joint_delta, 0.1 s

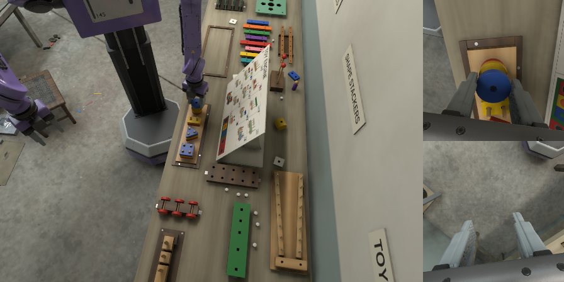R joints 144 24 8 95 -13 -62 -1, 530 -319 243, 0 0 -100, -48 88 0, 56. L joints 130 0 7 112 -13 -22 -16, 443 204 81, 1 1 -100, 70 72 1, 47. Torso joints 817. Base. Camera 1109 19 950, -46 18 -87, 35 94 1

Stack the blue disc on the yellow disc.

L487497498494497509499490 B500500500
